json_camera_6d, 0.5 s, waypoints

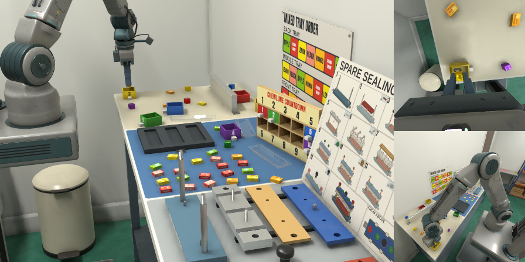R -248 -180 1890, 3 93 36, 18 35 -92, 17. Base. Camera 558, -3 -93 -36
{"arm": {"position": [-0.248, -0.180, 1.890], "rotation": [0.982, -0.096, 0.160, 0.184, 0.346, -0.920], "gripper": 0.017}, "base": [0.000, 0.000, 0.000]}

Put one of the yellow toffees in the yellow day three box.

{"arm": {"position": [-0.248, -0.146, 1.902], "rotation": [0.983, -0.096, 0.159, 0.183, 0.347, -0.920], "gripper": 0.012}, "base": [0.000, 0.000, 0.000]}
